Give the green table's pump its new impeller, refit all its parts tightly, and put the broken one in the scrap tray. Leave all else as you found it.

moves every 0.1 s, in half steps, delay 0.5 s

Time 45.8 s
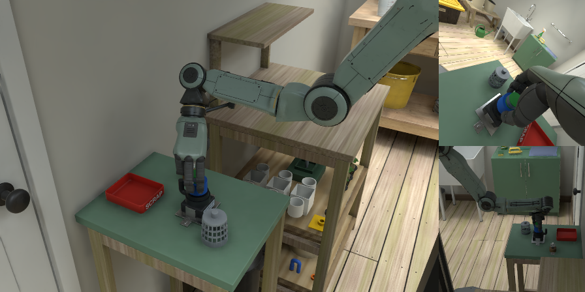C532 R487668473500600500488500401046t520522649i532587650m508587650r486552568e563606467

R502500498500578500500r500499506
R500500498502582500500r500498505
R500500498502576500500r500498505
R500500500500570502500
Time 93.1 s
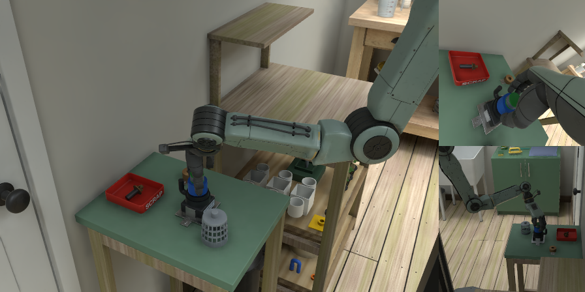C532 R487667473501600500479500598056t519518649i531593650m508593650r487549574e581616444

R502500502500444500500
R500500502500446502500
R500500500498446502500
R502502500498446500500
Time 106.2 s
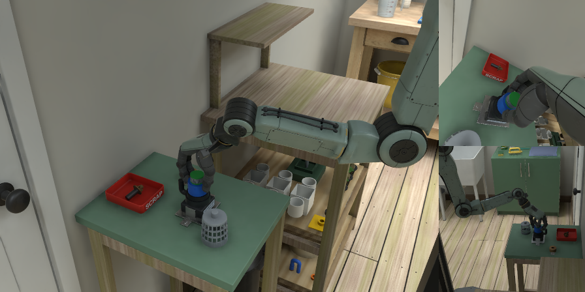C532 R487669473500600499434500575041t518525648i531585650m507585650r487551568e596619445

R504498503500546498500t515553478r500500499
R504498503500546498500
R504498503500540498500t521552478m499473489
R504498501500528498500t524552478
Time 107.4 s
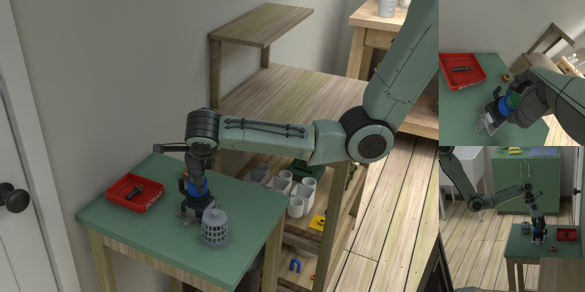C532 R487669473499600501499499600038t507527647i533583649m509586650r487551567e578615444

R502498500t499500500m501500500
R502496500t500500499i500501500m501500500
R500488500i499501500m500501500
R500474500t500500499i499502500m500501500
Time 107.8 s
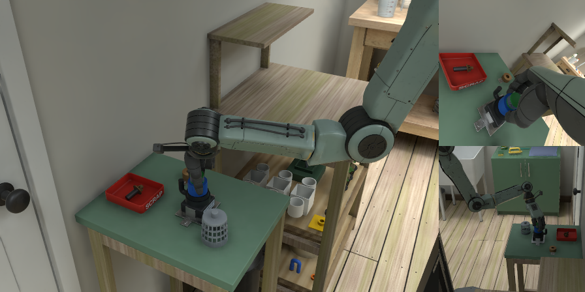C532 R487669473499600500498500600040t512526648i532583650m508586650r487551567e578615444

R503458496501502506500t501497500i499505500m500505500r500499501
R508450489502506514500t505493501i499508500m500508500r500498506
R517456478503508523500t507492501i499510500m499510499r500499507
R525466465504510529500t506492501i499510500m499510500r500500508
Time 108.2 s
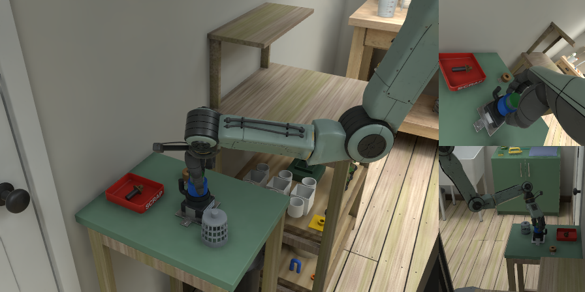C532 R487668473499600500500500600044t510523648i533585650m509588650r487551567e578615444

R533480456503510533500t504492501i499511500m499510500r500499506
R534494450503510533500t502491500i499511500m500510500r500499505
R534506448503510533500t502491500i500511500m500510500r500499503
R534514450503510533500i500506500m500506500
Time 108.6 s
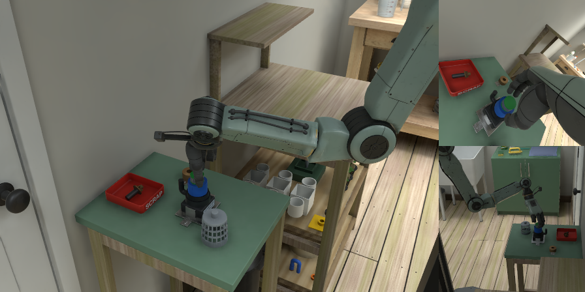C532 R487660472494600501502499600052t512520648i532590650m509593650r487550569e580616443

R533520452503510533500i500501500m500502500
R531524452504510531500i500499500m500499500
R529530454502510531500m500498500
R526532459502508529500m500498500
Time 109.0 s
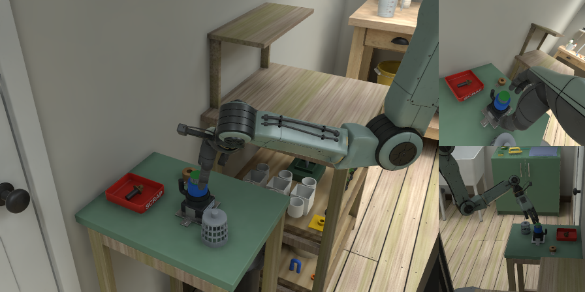C532 R493655461467594506512497599079t519508649i531606650m508608650r487549579e598619442

R518530470501506522500
R511526483500504514500
R505518493
R503510496
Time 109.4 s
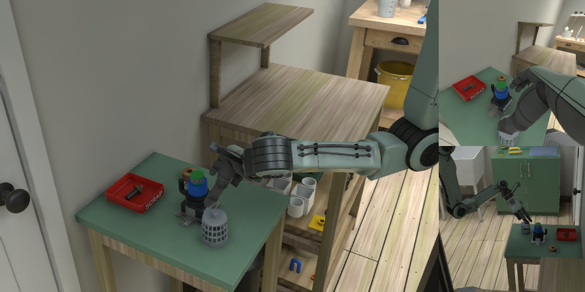C532 R500659451446583513520498598088t520503649i531609650m508611650r487549580e609620444

R500502498500500500500
hold
hold
R500502500t500501500
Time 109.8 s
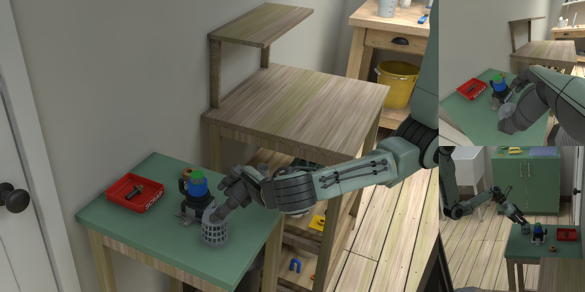C532 R503664446435574517525500597087t520503649i531609650m508610650r487549580e611620445

R498512500t500504500i500496500m500496500
R496522501t500506500i500495500m500495500
R494528501i500495500m500495500
R494530501t500505500i500495500m500495500
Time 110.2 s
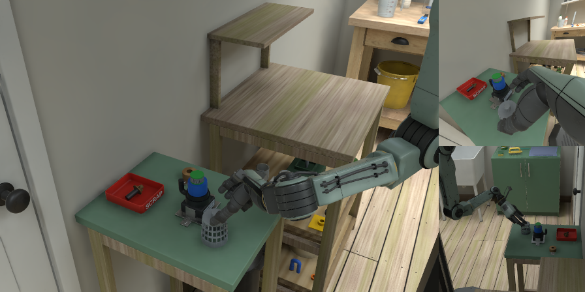C532 R503665445434573517525500597087t520503649i531609650m508610650r487549580e611620445

R494530501t500505500i500495500m500495500
R494530501i500495500m500495500
R494528501t500504500i500495500m500495500
R494522501t500504500i500495500m500495500
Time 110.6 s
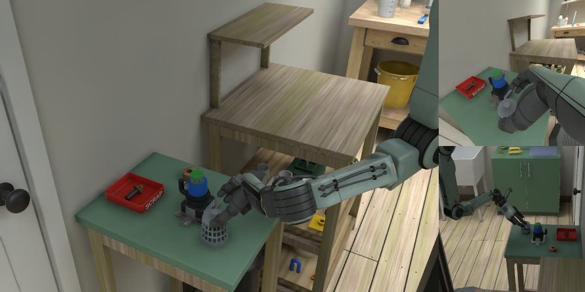C532 R502670445434573517525500597077t520508649i531604650m508605650r487549580e610620445

R496512501t500504500i500495500m500495500
Rt500504500i500495500m500495500
Rt500504500i500495500m500494500
Rt500499500i500495500m500498500
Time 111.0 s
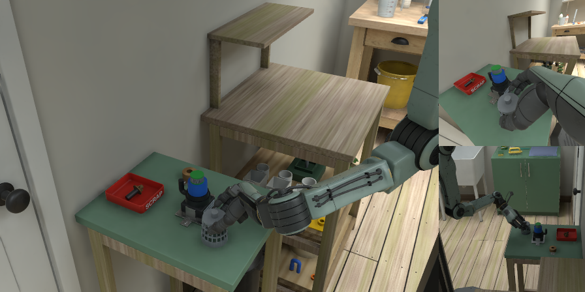C532 R501676445434573517525500597066t520513649i531598650m508599650r487549580e608620444

Rt500510499m500496498
Rt502532494i499487498m500486496r500500497
Rt504551484i498478494m499478492r500500496
Rt505554481i497474493m499475491
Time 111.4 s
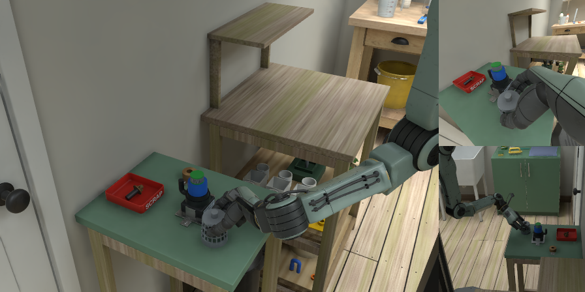C532 R500678445434573517525500597057t520517649i531593650m508594650r487549580e607620443

Rt506555480i497471492m499472490r500500497
Rr500500497
Rr500500497
Rr500501497
R500496500r500501497
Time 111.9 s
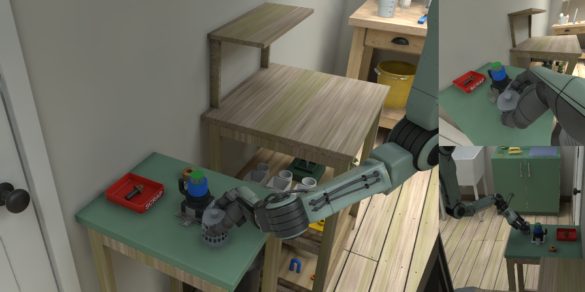C532 R500678446434574517525500597053t520519648i531591650m508592649r487549577e608620443

R500482500
R500466500m499472491r500501497
R497442506
R494420511
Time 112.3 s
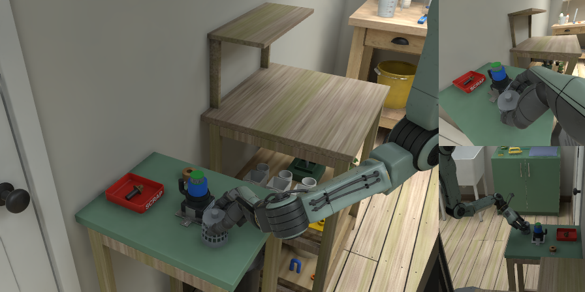C532 R500678446434574517525500597052t520520649i531591650m508592649r487549573e608620443

R491412523498500500500r499501499
R485414534
R479422549500500498500
R473432563
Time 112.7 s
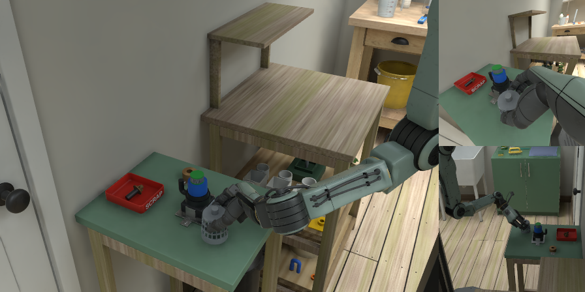C532 R500674445434574517525500597052t520520649i531591650m508592649r487550570e608620444

R467452574
R466474578502500500500
R472496567
R479514547
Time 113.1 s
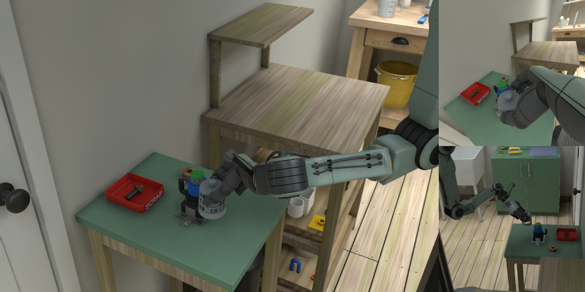C532 R498655450435574516524501597052t520520649i531590650m507591650r486551568e610620445

R488530525
R497540508
R500546500500500500500
R500544498
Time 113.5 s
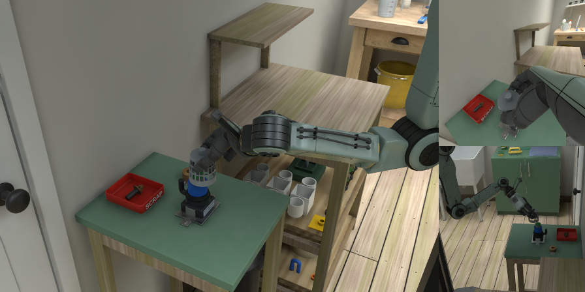C532 R490644468436575515524501597052t520520649i531590650m507591650r486551568e606620444

R500538498
R502530500t504555479m500473491
R502518500
R502508500
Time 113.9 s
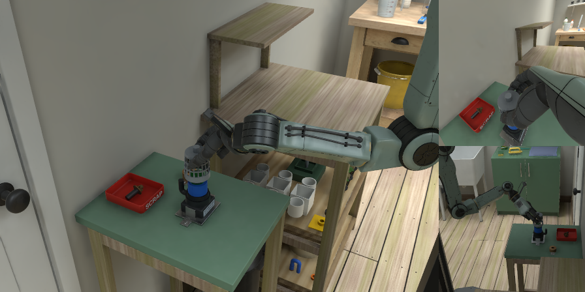C532 R488650473436575516524500597052t520520649i531590650m507591650r486551568e606620444

R500502500
hold
hold
R500502500
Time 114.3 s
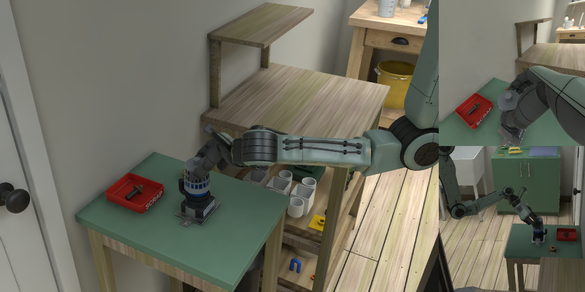C532 R488659473436575515524500597052t520520649i531591650m508591650r486551568e606620444

R500506500
R500510500
R500510500
R500510500
R500510500
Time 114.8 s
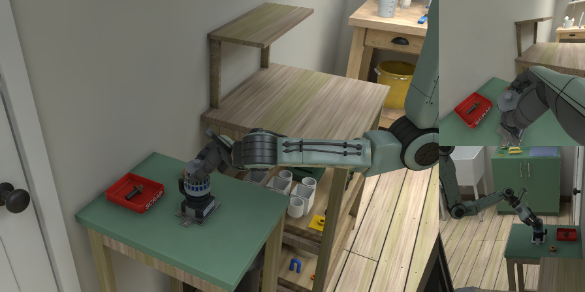C532 R488659473436575515524500597052t520520649i531591650m508592650r486551568e606620444

R500510500
R500512500
R500512500
R500510500
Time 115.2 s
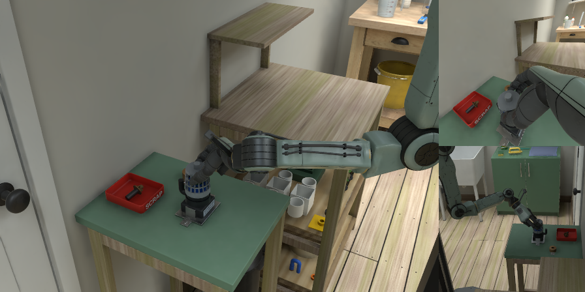C532 R488661473436575515524500597052t520520649i531591650m508592650r486551568e606620444

R500512500
R500518500
R500522500
R498526500
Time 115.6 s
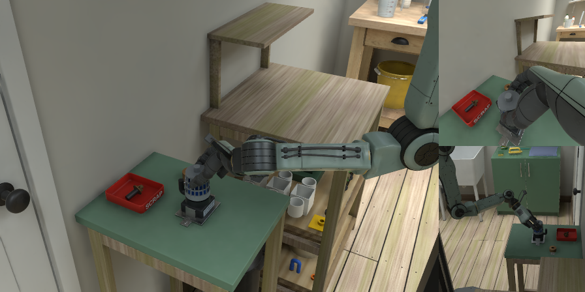C532 R488664473436575515524500597052t520520649i531591650m508592650r486551568e606620444

R498530500498500498500
R498534500
R498538500
R498540500
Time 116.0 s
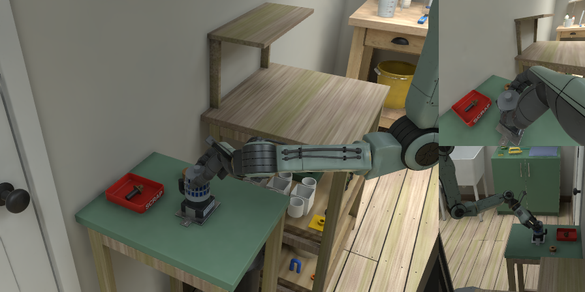C532 R488664473435574516524500597052t521520649i532591650m508592650r486551568e606620444

R496544501t503554480
R496548501
R494504501498500498500
hold
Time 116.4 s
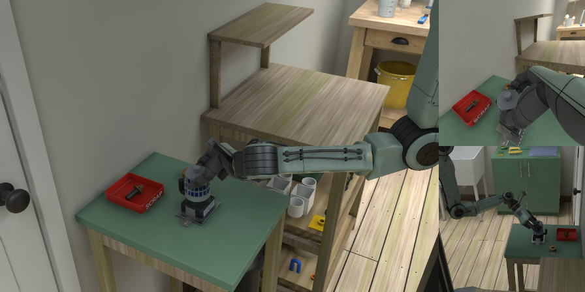C532 R489665473434574516524500597052t522520649i532591650m509592649r486551568e606620444

hold
hold
hold
R496508499498500498500
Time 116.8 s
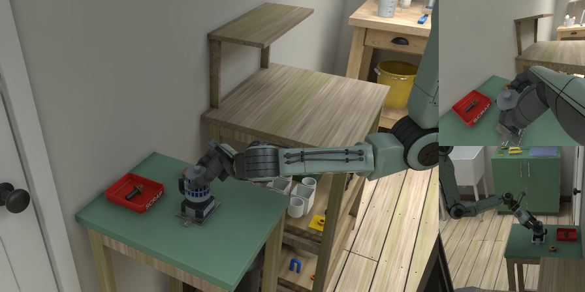C532 R489665473434573516523500597052t524520649i533591650m509591649r486551568e607620444

R496504499496500497500
R498500500
R498498500
hold
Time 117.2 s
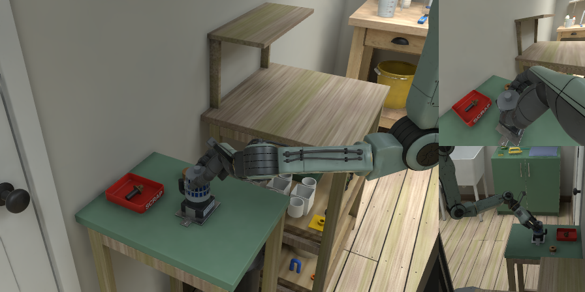C532 R489665473434574516523500597052t522520649i532590650m508591649r486551568e607620444

hold
R498500500t502532493i498484497m500484496
R498502500500500500500t500503500i500498500m500498500
Rt500499500i500501500m500501500
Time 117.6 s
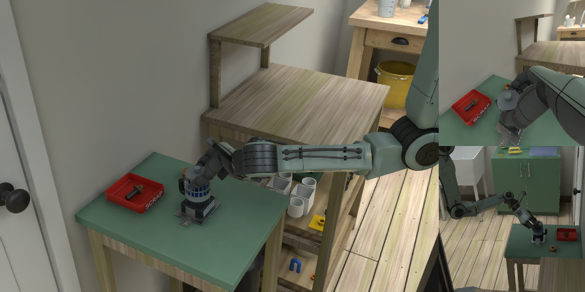C532 R489665473435575515523500597052t522520649i532590650m508591649r486551568e607620444

hold
Rt500501500i500501500
Rt500500499m500501500
Rt501496499i500504500m500504500
R500500500t499493499i499508500m500508500r500498505
R508488497t499492500i499511500m500511500r501497508
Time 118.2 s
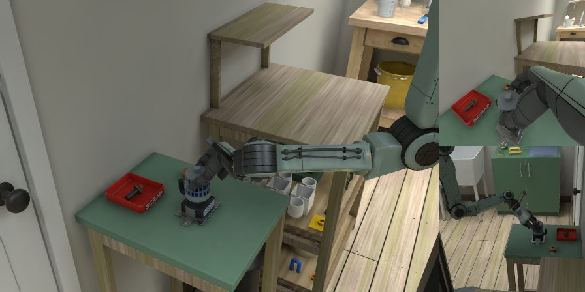C532 R488665473436575515524500597057t521517649i532593650m508593649r486551568e606620444

R519472497t498493500i500510500m500511500r501497508
R531454494t499493501i500510500m500510501r500499506
R542442490t499494501i500507500m500507501r500500504
R550440489i500503500m500503500
R552442489t500499500
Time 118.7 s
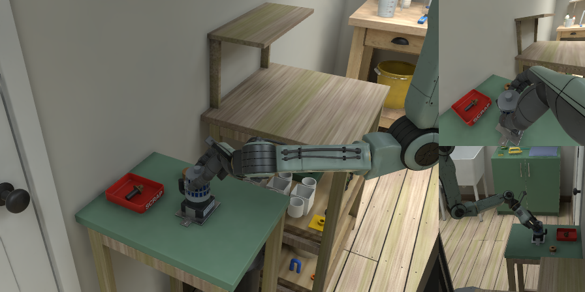C532 R488665473435575515523500597065t522513648i531597650m508598649r486551569e606620444

R552446487i500499500m500498500r500500501
R552452487m500498500
R544464490
R529476494
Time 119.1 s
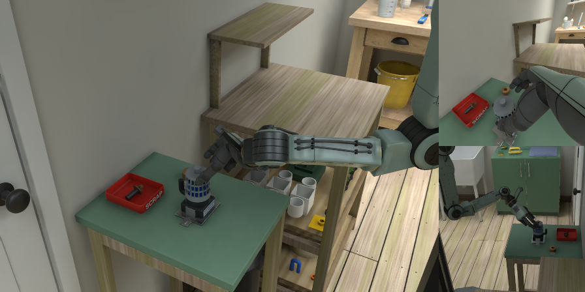C532 R495655471435575515523501597087t520504649i531610650m508611650r486548578e613620445

R514488498
R502498498
hold
hold
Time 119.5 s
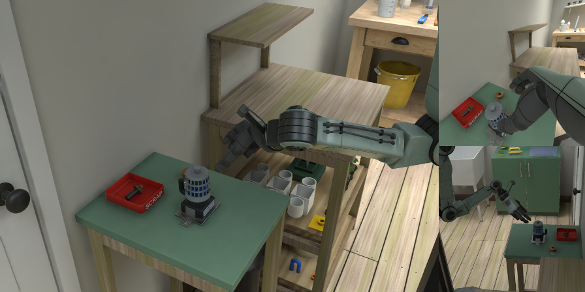C532 R507643468435575515523500597088t520503649i531610650m508610650r487548580e622619447

hold
hold
hold
hold
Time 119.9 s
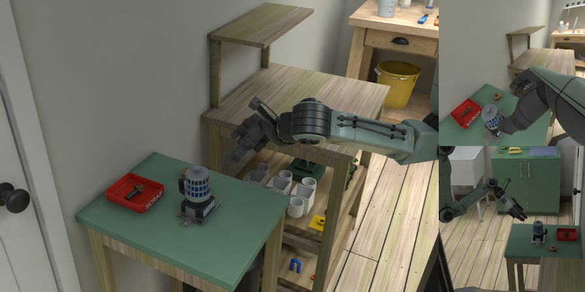C532 R511640467435575515523500597087t520503649i531610650m508610650r487548580e625619448

hold
hold
hold
hold
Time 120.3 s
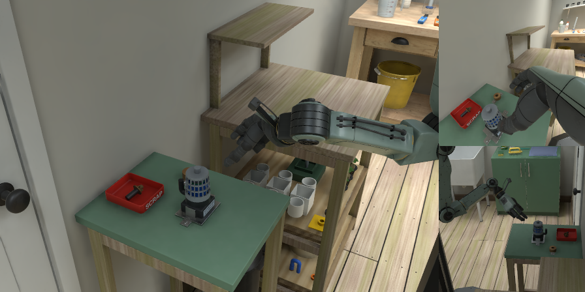C532 R511640467435575515523500597087t520503649i531610650m508610650r487548580e625619448

hold
hold
hold
hold
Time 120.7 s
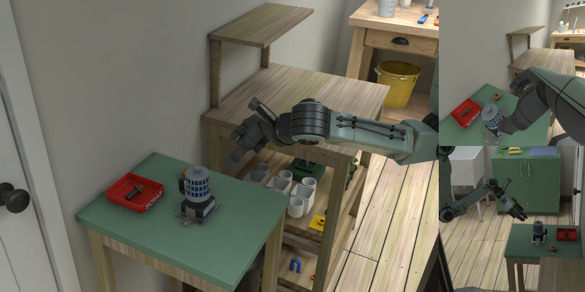C532 R511640467435575515523500597087t520503649i531610650m508610650r487548580e625619448

done
